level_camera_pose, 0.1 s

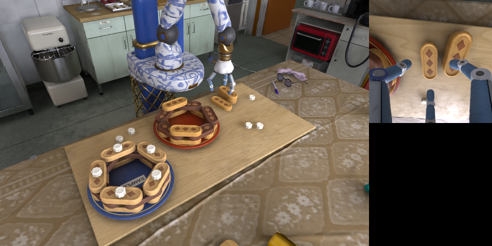R 181 598 1032, 1 100 -2, 99 -1 13, 85, tips 0 -51 147, 44 25 147, -44 25 146. Base. Camera 706, 0 62 78, 100 1 0
R545649508501600498599499513085t500500500i500500500m500500500 B500500500

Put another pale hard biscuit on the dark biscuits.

R552651515501600499595500530086
